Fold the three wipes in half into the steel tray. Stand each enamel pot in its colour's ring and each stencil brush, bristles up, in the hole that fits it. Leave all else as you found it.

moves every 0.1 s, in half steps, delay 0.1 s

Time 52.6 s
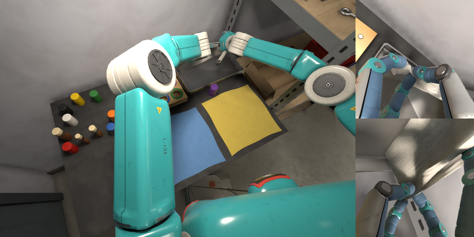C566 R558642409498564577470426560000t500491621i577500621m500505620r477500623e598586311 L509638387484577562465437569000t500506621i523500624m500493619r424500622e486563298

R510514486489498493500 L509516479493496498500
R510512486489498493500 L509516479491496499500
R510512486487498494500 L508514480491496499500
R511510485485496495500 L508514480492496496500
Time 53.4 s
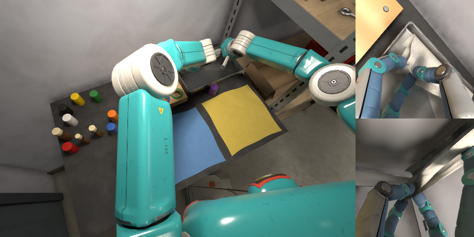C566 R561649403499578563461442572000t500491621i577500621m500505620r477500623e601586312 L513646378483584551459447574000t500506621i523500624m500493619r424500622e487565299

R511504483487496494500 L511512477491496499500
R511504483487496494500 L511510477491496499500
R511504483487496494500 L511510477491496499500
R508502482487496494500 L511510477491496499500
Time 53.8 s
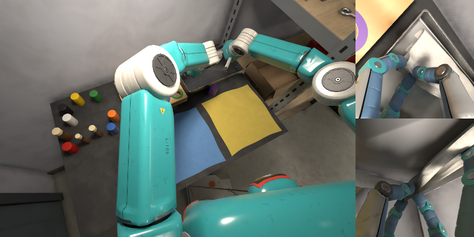C566 R563651399501584555457451576000t500491621i577500622m500505620r477500623e603586313 L516649374482588544457452576000t500506621i523500624m500493619r424500622e488566299

R508502482487498494500 L509510478490496497500
R510502481487498494500 L509508479490496497500
R509502479487496494500 L509508478489496500500
R510500481487496494500 L511508479489496500500
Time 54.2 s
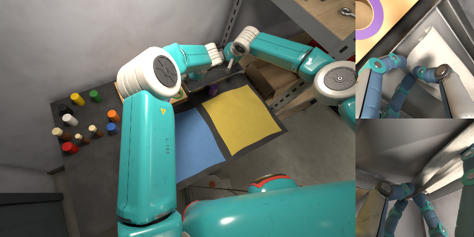C566 R565652395503589546453461579000t500491621i576500622m500505620r477500623e604585313 L518652369482591537454459579000t500506620i523500624m500493619r424500622e489567299

R509500484488498496500 L511508479489496498500
R507500485490498497500 L508506482491498499500
R506500487492500496500 L506504487494498500500
R505498490495500498500 L505502490496498500500
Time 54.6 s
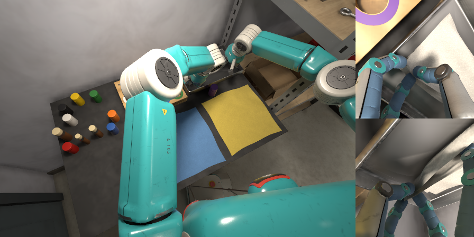C566 R567653392505592539451468581000t500491621i576500622m500505620r477500623e604585313 L520654365482593530452465580000t500506620i523500624m500493619r424500622e490569300

R502498493
L501496497
hold
hold
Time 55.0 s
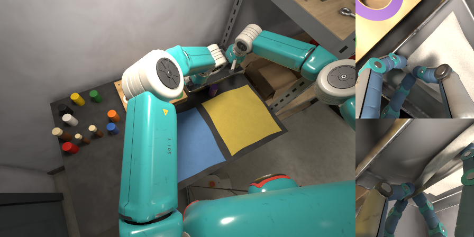C566 R567653392505592538451469582000t500491621i576500622m500505620r477500623e605585313 L520654365482594529451466580000t500506620i523500624m500493619r424500622e490569300

hold
Rt500496500m500505502
Rt500496499m500503500
Rt500496499
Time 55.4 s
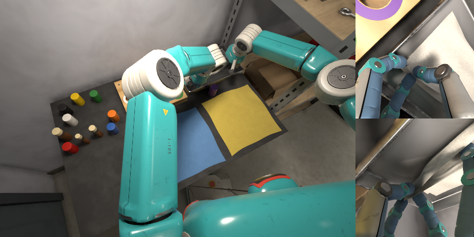C566 R567653392505592538451469582005t500488621i576500622m500507620r477500623e605585313 L520654365482594529451465580000t500506620i523500624m500493619r424500622e490569300

Rt500494501m500503500
Rt500493502m500503500
Rt500492502m500503500
Rt500493501m500503500
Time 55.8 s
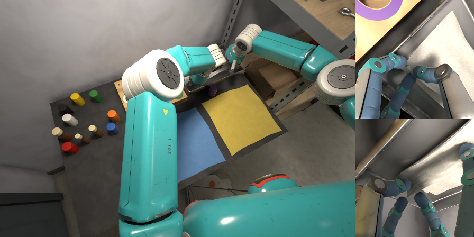C566 R567653392505592538451469582015t500481622i576500622m500509620r477500623e605585313 L520654365482594529451465580000t500506620i523500624m500493619r424500622e490569300

Rt500493501m500503500
Rt500493501m500504501
Rm500504501
Rm500504501
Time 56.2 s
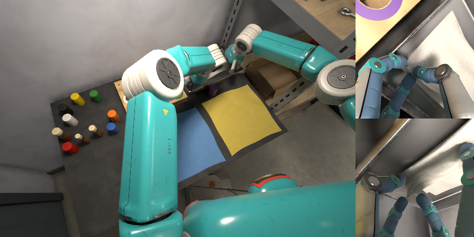C566 R567653392505592538451469582027t500473623i576500622m500513620r477500623e605585313 L520654365482594529451465580000t500506620i523500624m500493619r424500622e490569300

Rm500504501
Rm500504501 Lt500506501m500493504
Rm500505501 Lt500504499m500493503
Rm500505501 Lt500504499
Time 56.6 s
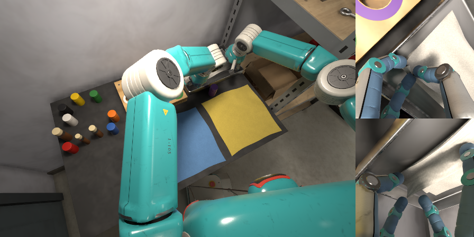C566 R567653392505592538451469582032t500472623i576500622m500518621r477500623e605585313 L520654365482594529451465580005t500509621i523500624m500490621r424500622e490569300

Rm500505501 Lt500506500m500494502
Rm500505501 Lt500507501m500495501
Rm500505501 Lt500508502
Rm500505501 Lt500509502
